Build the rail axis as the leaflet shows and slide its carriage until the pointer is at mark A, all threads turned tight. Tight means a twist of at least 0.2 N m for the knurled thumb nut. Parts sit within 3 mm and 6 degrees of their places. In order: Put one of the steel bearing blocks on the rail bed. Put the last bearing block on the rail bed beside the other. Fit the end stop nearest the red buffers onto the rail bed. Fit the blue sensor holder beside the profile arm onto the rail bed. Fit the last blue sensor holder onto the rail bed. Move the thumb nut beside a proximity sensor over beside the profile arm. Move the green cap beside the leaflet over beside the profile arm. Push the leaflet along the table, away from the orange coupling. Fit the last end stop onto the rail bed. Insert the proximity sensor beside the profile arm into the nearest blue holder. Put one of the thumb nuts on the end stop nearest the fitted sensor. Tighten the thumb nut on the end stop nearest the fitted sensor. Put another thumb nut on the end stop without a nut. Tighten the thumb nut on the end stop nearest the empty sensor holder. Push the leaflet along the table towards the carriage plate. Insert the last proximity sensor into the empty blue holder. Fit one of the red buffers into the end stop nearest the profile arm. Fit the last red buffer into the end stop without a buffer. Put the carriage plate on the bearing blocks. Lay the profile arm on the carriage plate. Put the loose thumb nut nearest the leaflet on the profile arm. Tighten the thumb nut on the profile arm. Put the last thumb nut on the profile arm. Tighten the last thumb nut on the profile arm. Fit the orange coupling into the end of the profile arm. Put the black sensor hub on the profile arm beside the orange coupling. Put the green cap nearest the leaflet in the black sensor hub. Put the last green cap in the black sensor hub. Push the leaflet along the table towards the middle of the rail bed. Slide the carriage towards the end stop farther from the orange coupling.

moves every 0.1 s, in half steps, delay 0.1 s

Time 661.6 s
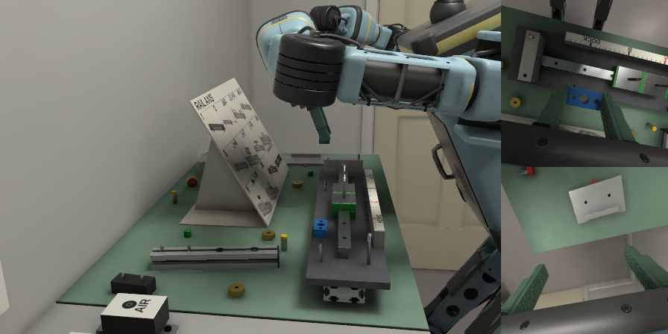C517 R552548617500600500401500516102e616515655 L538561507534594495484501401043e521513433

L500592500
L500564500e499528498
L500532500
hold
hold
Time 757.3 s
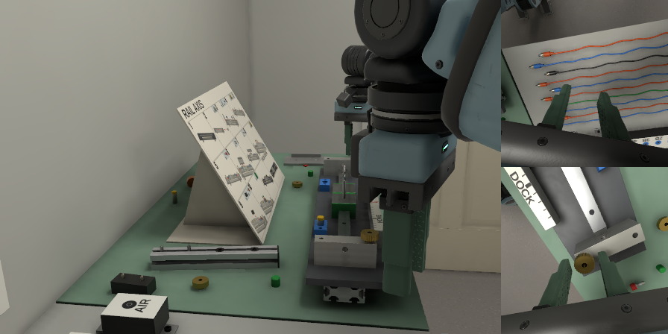C517 R561573530499600500405499531036e628523569 L531550342500600500447500415036e577520286

R500500500500390500500
R500500500500390500500
R500500500500390500500
R500502500500390500500e498494501
R500500500502390499500
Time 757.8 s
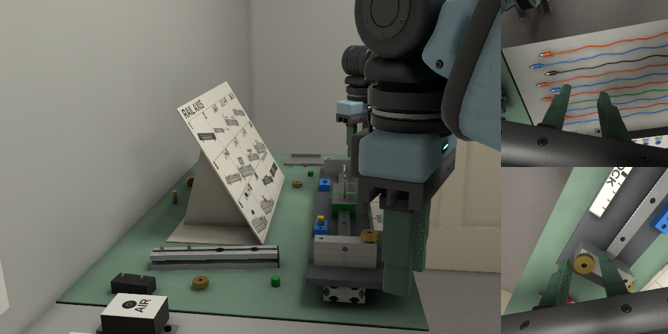C517 R561573530499600500424499435036e628524569 L531550342500600500447500415036e577520286

R500498500502390499500
R500500500499390498500
R500500500499390498500
R500500500500398500500
R500500500500436500500
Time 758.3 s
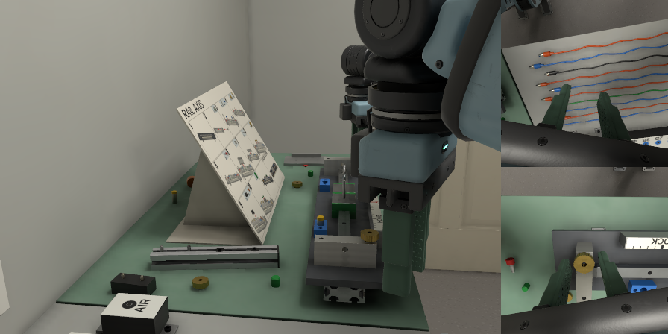C517 R561573530500600500516500401036e628523569 L531550342500600500447500415036e577520286

R500500500500484500464
R500500500501542502500
R500500500501586502500
R502500499500608500500
R502500499500612500500e498494501
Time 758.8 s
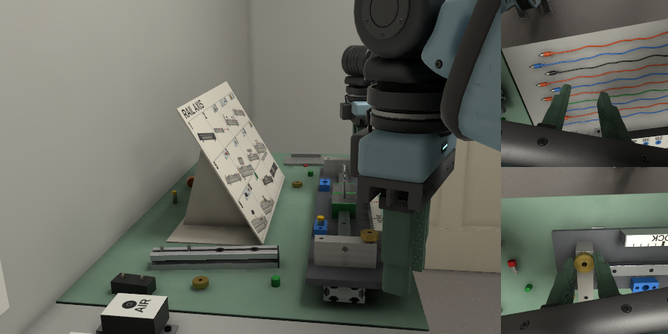C517 R561573530499600500493500400024e628524569 L531550342500600500447500415036e577520286

R502500499500610500500
R501500498498610501500
R501500498498610501500
R499500498498610501500
R500500500500610500500
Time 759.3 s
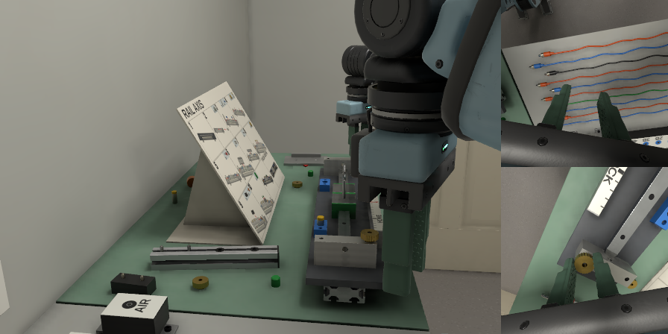C517 R561573530499600500411499455023e628523569 L531550342500600500447500415036e577520286

R500500500500610500500
R500500500498610501500e498494501
R500500500498610501500
R500500500500610500500
R500500500500610500500
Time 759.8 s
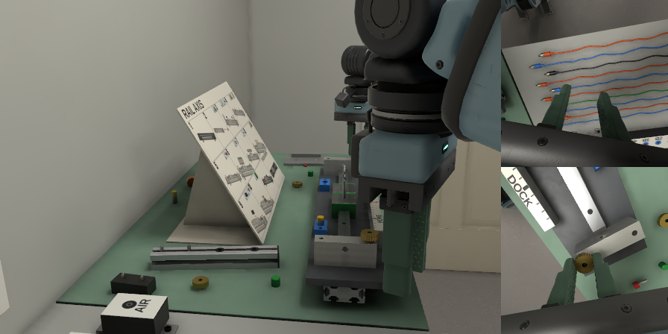C517 R561573530500600500415500553023e628523569 L531550342500600500447500415036e577520286

R500500500500610500500
R500500500500610500500
R500500500501610502500
R500500500501612502500e502496501
R500500500500610500500
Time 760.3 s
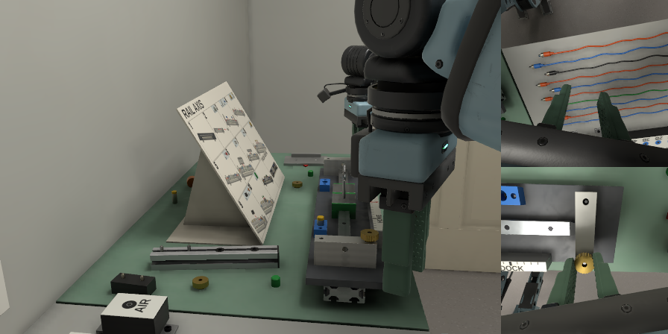C517 R561573530499600500502500600023e628524569 L531550342500600500447500415036e577520286

R499500498500610500500
R499500498500610500500
R499500498500610500500
R499500498500610500500
R499500498498610501500e501494502
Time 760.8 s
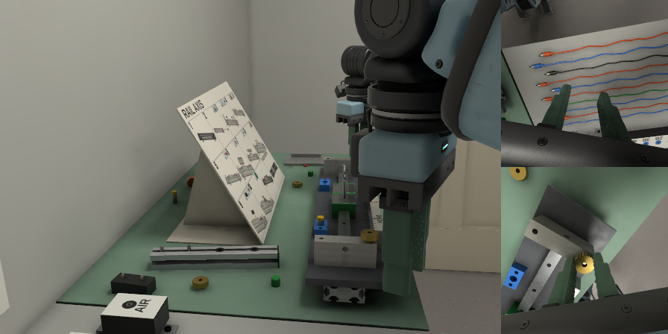C517 R561573530500600500587500550023e628523569 L531550342500600500447500415036e577520286

R499498498500610500500
R499498498500610500500
R499498498499610502500
R499498498501604502500
R499498498500564500500
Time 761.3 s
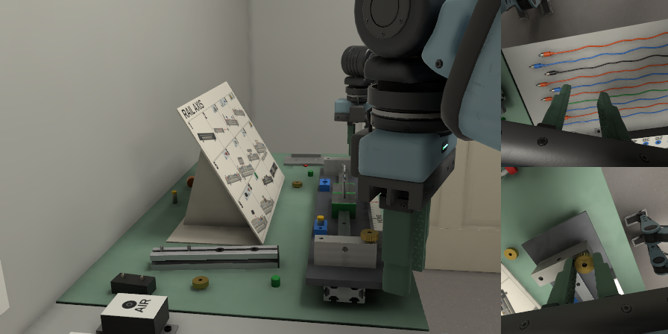C517 R561573530500600500588500452023e628523569 L531550342500600500447500415036e577520286

R499498498498524501500
hold
hold
R499498498500454500513
R499498498500408500500
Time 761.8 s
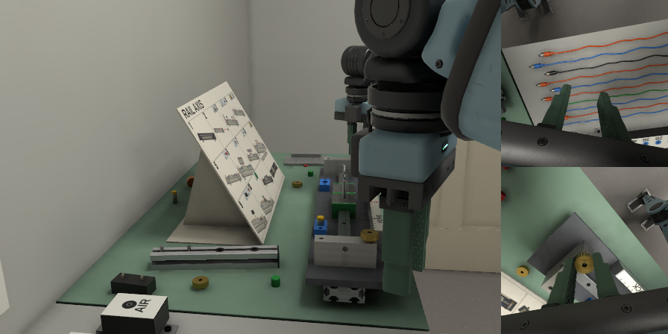C517 R561573530500600500579500439023e628523569 L531550342500600500447500415036e577520286

R499498498500390500500
R500500500500388500500e501494502
R501502502500388500500
R501500502500390500500
R500502500500390500500
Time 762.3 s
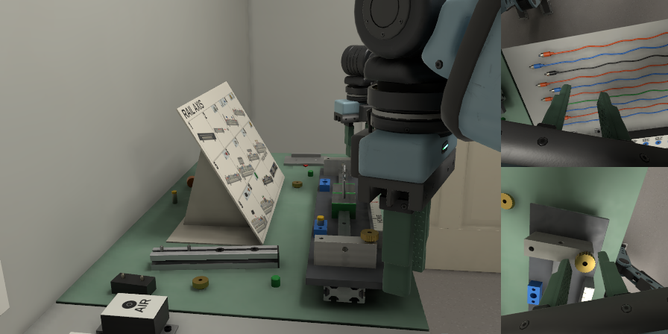C517 R561573530499600500594500535036e628523569 L531550342500600500447500415036e577520286

R500500500500390500500
R500500500500390500500
R500500500500390500500
R500500500500390500500e498494501
R500500500500390500500
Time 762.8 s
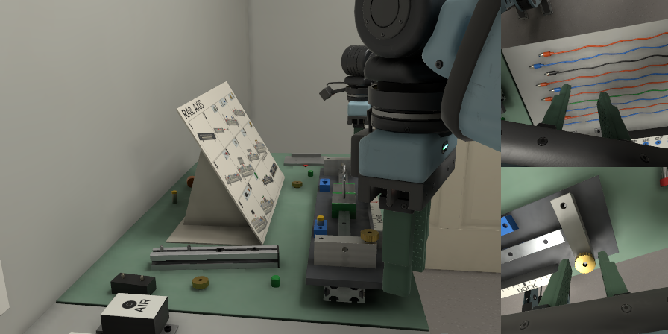C517 R561573530499600500518500598036e628523569 L531550342500600500447500415036e577520286

R500498500500390500500
R500500500500390500500
R500500500500390500500
R500500500500390500500
R500500500500388500500
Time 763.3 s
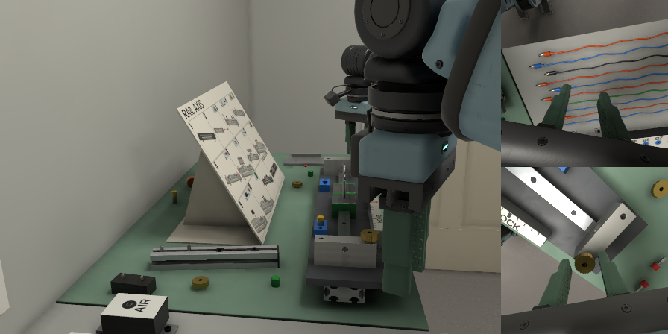C517 R561573530500600500425500566036e628523569 L531550342500600500447500415036e577520286

R500500500500388500500
R500500500500390500500e501494502
R500500500500390500500
R500500500500390500500
R500502500502390499500
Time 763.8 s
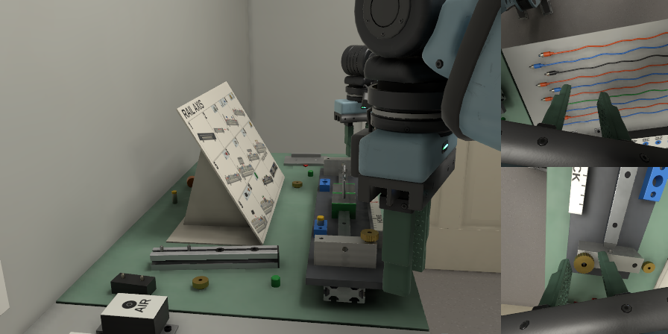C517 R561573530499600500405499469036e628523569 L531550342500600500447500415036e577520286

R500500500502390499500
R500500500500390500500
R500500500500390500500
R500500500500390500500
R500500500500390500500e498494501
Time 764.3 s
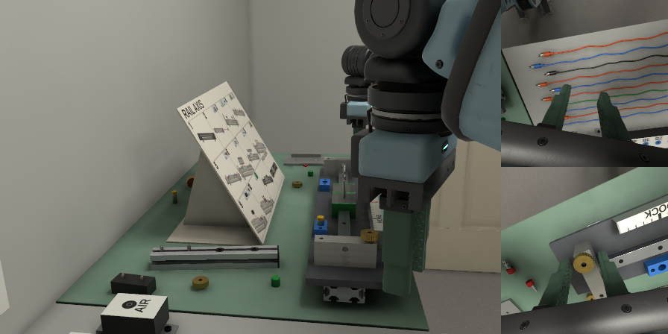C517 R561573530499600500477500403036e628524569 L531550342500600500447500415036e577520286

R500500500500398500500
R501498502500436500500
R500502500500484500464
R500502500500542500500
R500500500500586500500
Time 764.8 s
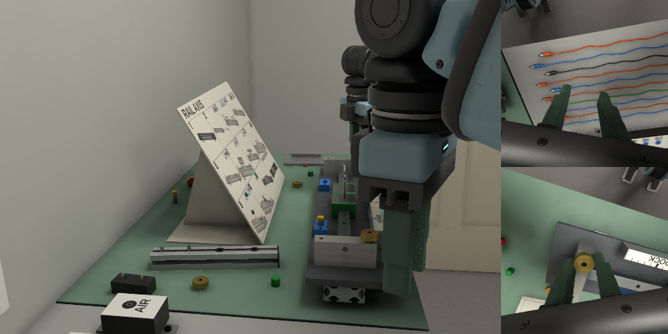C517 R561573530499600500530500405024e628523569 L531550342500600500447500415036e577520286

R500500500500606500500
R500500500500610500500
R500500500500610500500
R499500498500610500500
R499500498498610501500e498494501
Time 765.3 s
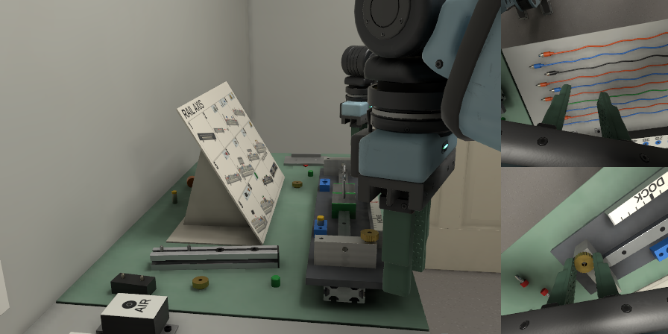C517 R561573530499600500437500422023e628524569 L531550342500600500447500415036e577520286

R499500498498610501500
R499500498498610501500
R499500498498610501500
R499500498498610501500
R499500498499610502500
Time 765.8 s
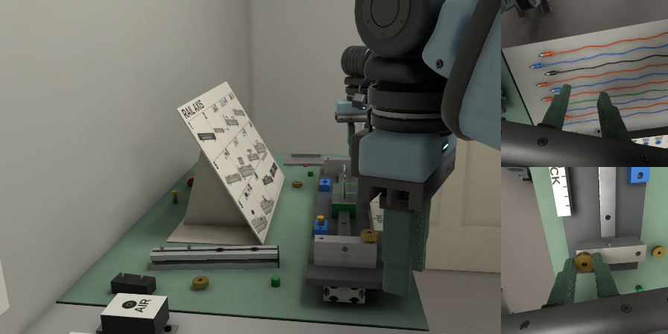C517 R561573530500600500401500513023e628523569 L531550342500600500447500415036e577520286

R499500498501610502500
R499500498500612500500e501496502
R498500499499610502500
R498500499501610502500
R498498499500610500500
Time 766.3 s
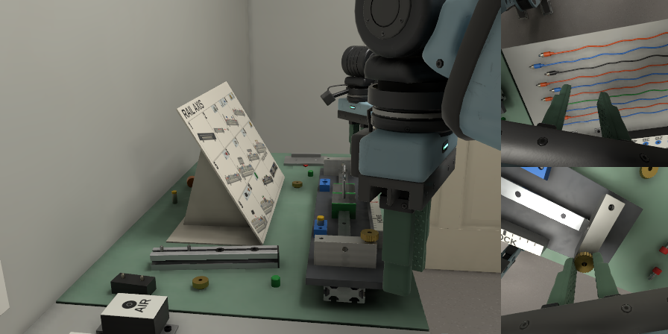C517 R561573530499600500460500592023e628523569 L531550342500600500447500415036e577520286

R498498499498610501500
R498498499501610502500
R498498499501610502500e501494502
R498498499499610502500
R498498501499612502500
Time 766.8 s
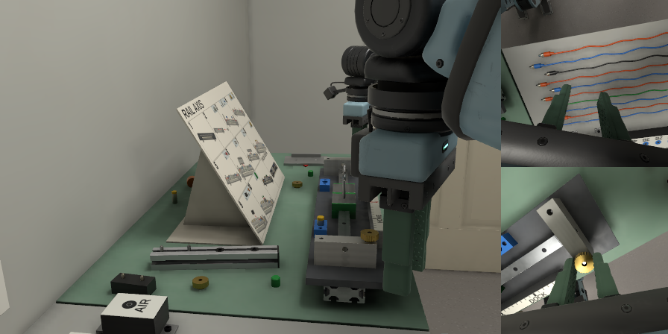C517 R561573530500600500558500581023e628523569 L531550342500600500447500415036e577520286

R498498501499612502500
R498498501500610500500
R498498501500610500500
R498498501501610502500
R500498500501610502500e501494502
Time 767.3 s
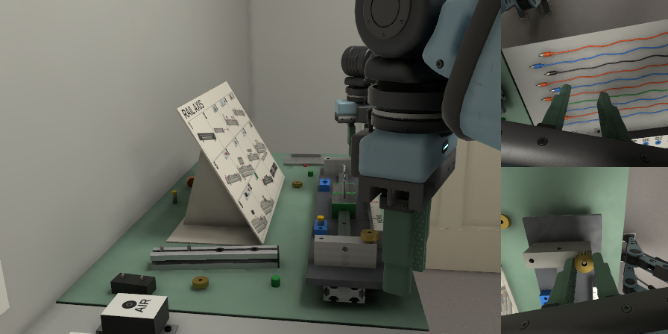C517 R561573530500600500600500492023e628523569 L531550342500600500447500415036e577520286

R500498500501602502500
R500498500501564502500
R500498500500524500500
hold
hold
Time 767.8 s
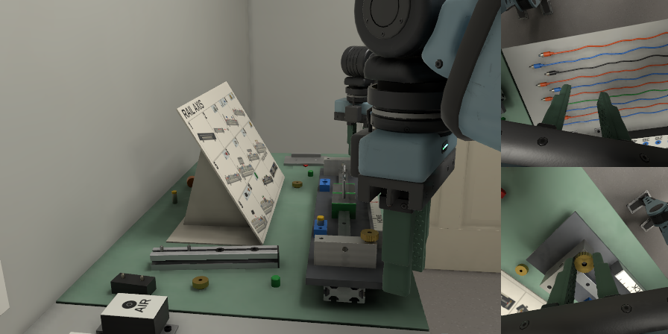C517 R561573530500600500578500437023e628523569 L531550342500600500447500415036e577520286

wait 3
R500496500
hold
hold
R500496500500454500513
R500496500500410500500
R502498499500392500500
R502502499500390500500
R500500500500390500500
